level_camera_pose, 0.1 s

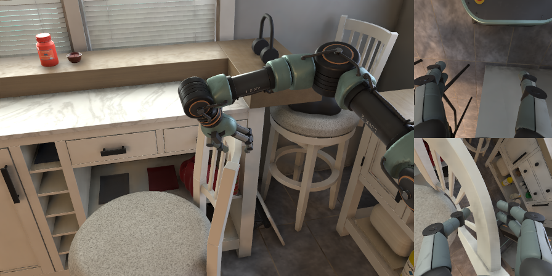R 74 562 797, 43 83 36, 90 -35 -26, 47, tips 0 -31 145, 12 32 146, -12 32 146. L 481 1179 -70, -8 99 -9, 98 10 18, 126, tips 0 75 146, 12 -74 147, -12 -74 147. Camera 1712, 0 56 83, 100 0 0
R519641449543583536590465474047t500500500i500500500m500500500 L620795233492599491598510518126t500500500i500500500m500500500

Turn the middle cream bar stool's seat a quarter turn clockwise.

R519643450543583536590465474048t500498500i500500501m500500501
